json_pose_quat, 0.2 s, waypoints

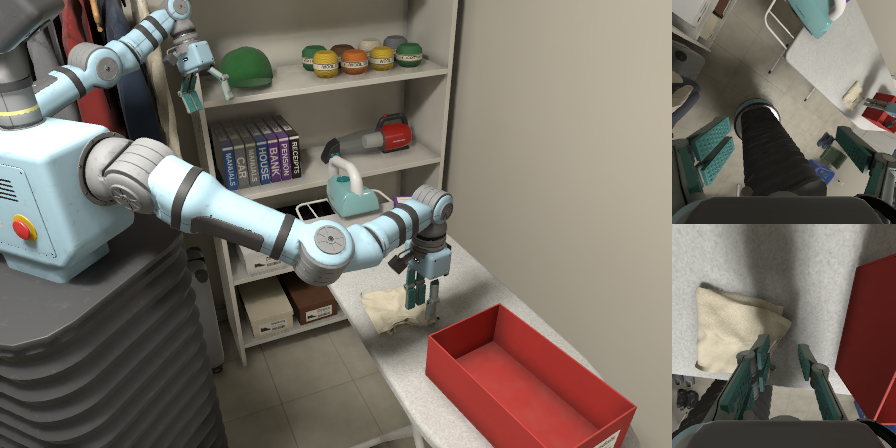R 312 -592 948, -2 0 -100, -59 -81 1, 36. L 520 17 1236, -8 -34 -94, -12 -93 35, 120. Camera -481 -766 1624, 78 36 -52, 40 -92 -3
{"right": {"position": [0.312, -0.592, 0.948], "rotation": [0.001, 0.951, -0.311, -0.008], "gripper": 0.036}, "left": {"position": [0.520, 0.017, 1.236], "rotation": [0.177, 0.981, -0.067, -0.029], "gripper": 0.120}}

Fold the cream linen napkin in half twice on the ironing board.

{"right": {"position": [0.319, -0.599, 0.946], "rotation": [-0.001, 0.927, -0.376, -0.002], "gripper": 0.027}, "left": {"position": [0.520, 0.017, 1.235]}}
